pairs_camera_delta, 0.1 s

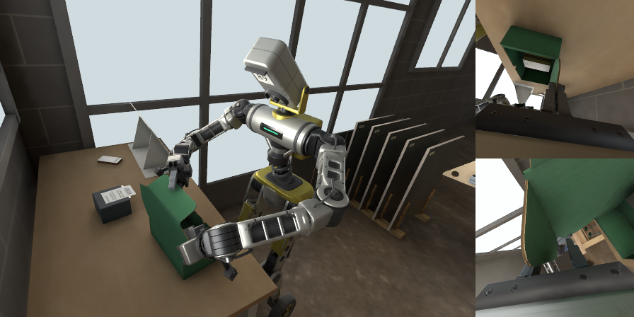R -199 106 803, 6 62 -78, 12 77 62, 45. L -130 242 690, -50 35 79, -76 26 -59, 2. Base. Camera 736, 8 -87 -48

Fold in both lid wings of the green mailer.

R: position x=-2 y=-13 z=+4 rotation rx=+4.6 ry=+2.9 rz=-4.4 | L: position x=+0 y=+0 z=+0 grip=-2 | base forward=+0 left=+0 turn_left=+0.0
